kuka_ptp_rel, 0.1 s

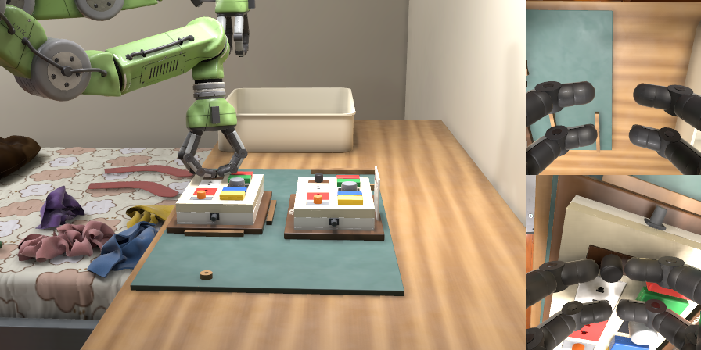R joints -44 23 14 63 122 132 158, 456 113 63, 6 -17 -98, 96 29 0, 17, tips 18 -17 130, 18 16 129, -18 10 130, -18 -9 130. L joints 26 -8 88 39 75 -164 -44, 474 386 259, 0 0 -100, 6 100 0, 26, tips 18 21 131, 18 -21 131, -18 -20 130, -18 21 131. Torso joints 775. Base. Camera 610 -1187 430, -5 96 -27, 100 4 -2

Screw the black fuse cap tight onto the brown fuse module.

R: GRIP(30.4)
R: SET_thumb({thumb_x 0.0, thumb_y 1.8, thumb_z 0.0})
R: SET_index({index_x 0.0, index_y 1.1, index_z 0.1})
L: GRIP(26.6)
